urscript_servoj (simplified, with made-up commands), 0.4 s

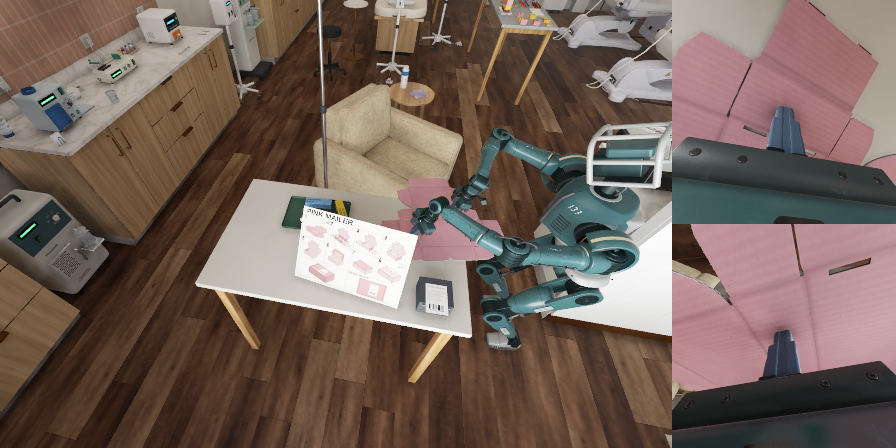R joints 98 29 -99 104 -103 79 68, 493 -83 868, 31 -1 -95, -14 99 -5, 0. L joints 92 11 -95 53 -99 74 -109, 661 86 868, 32 0 -95, 44 -88 15, 0. Torso joints 288. Base. Camera 826 972 1929, 13 -63 -76, -98 -20 0
right: servoj([1.7076, 0.5085, -1.7296, 1.8158, -1.7893, 1.3788, 1.1925])
right: rq_move(255)
left: servoj([1.6089, 0.1969, -1.6498, 0.9255, -1.7222, 1.2938, -1.8951])
left: rq_move(255)
set_torso([0.288])
set_base([0.000, 0.000, 0.0000])

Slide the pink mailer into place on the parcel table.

right: servoj([1.7117, 0.5669, -1.7536, 1.7554, -1.7698, 1.3416, 0.7385])
left: servoj([1.6152, 0.3643, -1.6556, 1.2559, -1.7657, 1.3166, -1.3927])
